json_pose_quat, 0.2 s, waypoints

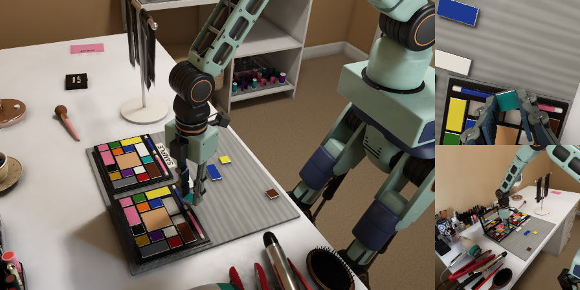R 562 3 69, -1 0 -100, -47 88 0, 26. Base. Camera 832 635 732, -37 -70 -61, -90 43 5
{"arm": {"position": [0.562, 0.003, 0.069], "rotation": [0.005, 0.244, -0.970, 0.001], "gripper": 0.026}, "base": [0.000, 0.000, 0.000]}

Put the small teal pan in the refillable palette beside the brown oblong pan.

{"arm": {"position": [0.587, 0.016, 0.065], "rotation": [0.006, 0.115, -0.993, 0.000], "gripper": 0.023}}
